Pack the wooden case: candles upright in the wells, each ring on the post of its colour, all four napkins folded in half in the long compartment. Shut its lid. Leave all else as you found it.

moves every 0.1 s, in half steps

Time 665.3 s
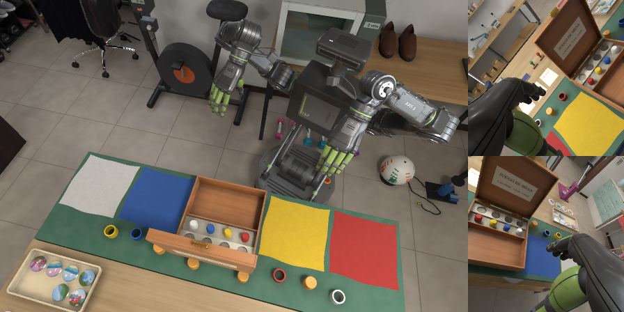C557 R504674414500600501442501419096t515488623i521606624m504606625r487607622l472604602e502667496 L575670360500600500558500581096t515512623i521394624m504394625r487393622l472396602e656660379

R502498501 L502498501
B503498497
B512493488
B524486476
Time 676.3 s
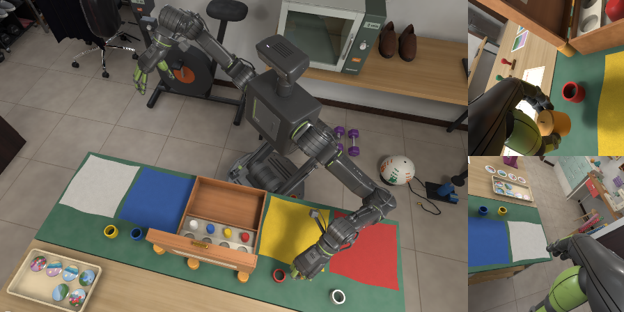C557 R439674435500600501419501441096t515488623i521606624m504606625r487607622l472604602e462667514 L563750296510597478591500542033t516478624i524431625m507430625r490458556l478459551e639735351

L432468543500522500500e477472472
L432468543500522500500e475466471
L430468542500520500500
L428476541502520501500
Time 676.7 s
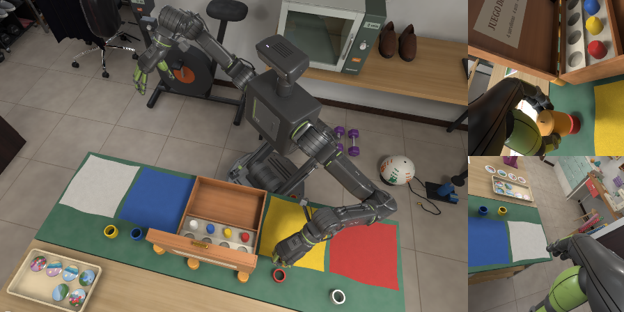C557 R439674435500600501419501441096t515488623i521606624m504606625r487607622l472604602e462667514 L548744305507597477596500528033t516478624i524431625m507430625r490457556l478458551e634728345

L425478539502520501500
L422488532500520500500
L420496528500518500500
L420498528499518502500
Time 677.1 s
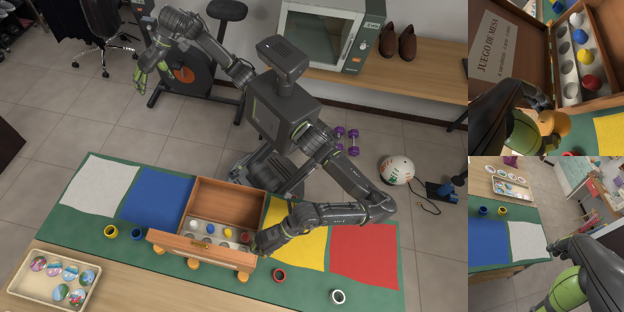C557 R439674435500600501419501441096t515488623i521606624m504606625r487607622l472604602e462667514 L531742312504597476599500514033t516478624i524431625m507430625r490457556l478458551e626716339

L421498527499518502500
L425504523500516500500
L434512516500514500500e455458485
L455526505
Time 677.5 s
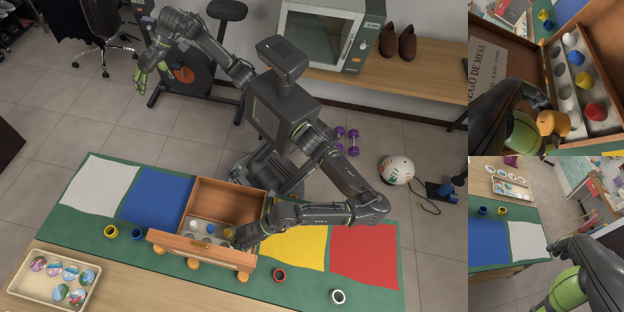C557 R439674435500600501419501441096t515488623i521606624m504606625r487607622l472604602e462667514 L516745316501597476600499502033t516478624i524431625m507430625r490457556l478458551e615706334

L476536497
L493540496
L498532499
L501516503
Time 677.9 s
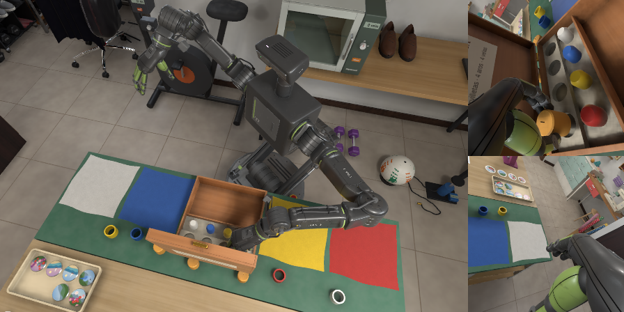C557 R439674435500600501419501441096t515488623i521606624m504606625r487607622l472604602e462667514 L514753315501597476600500502033t516478624i524431625m507430625r490457556l478458551e612706333

L501504503
L500496500499502502500
L500496500
hold
L501498503
hold
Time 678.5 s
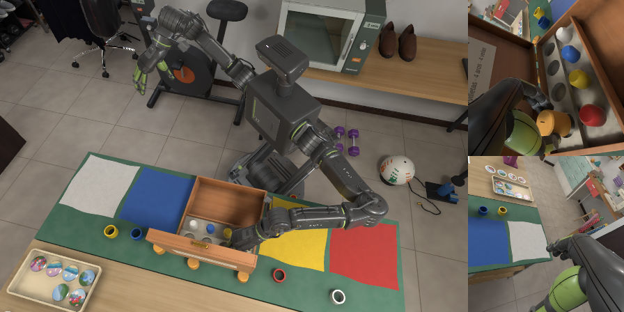C557 R439674435501600501419501441096t515488623i521606624m504606625r487607622l472604602e462667514 L514753315500597476600500501033t516478624i524431625m507430625r490457556l478458551e613707333

hold
L503498502
hold
L501498503
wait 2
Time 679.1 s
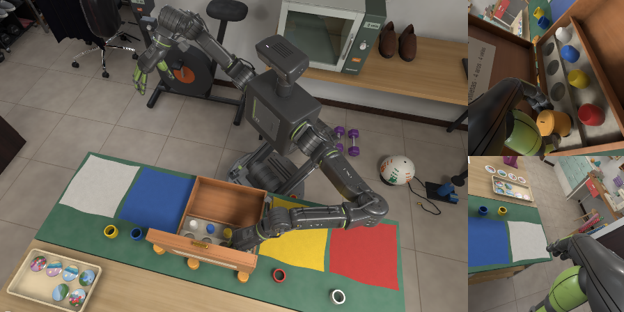C557 R439674435501600501419501441096t515488623i521606624m504606625r487607622l472604602e462667514 L514753315500597476600500501033t516478624i524431625m507430625r490457556l478458551e613707333

L499502502
L499506502
L499508502
L500508500
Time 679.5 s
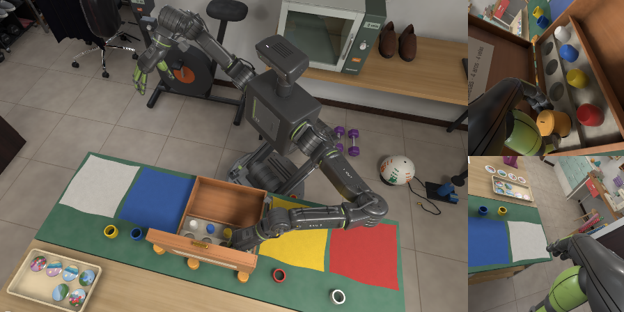C557 R439674435501600501419501441096t515488623i521606624m504606625r487607622l472604602e462667514 L514754315500597476600500501033t516478624i524431625m507430625r490457556l478458551e613707333

L500508500
L501508503
L501508503
L501508503
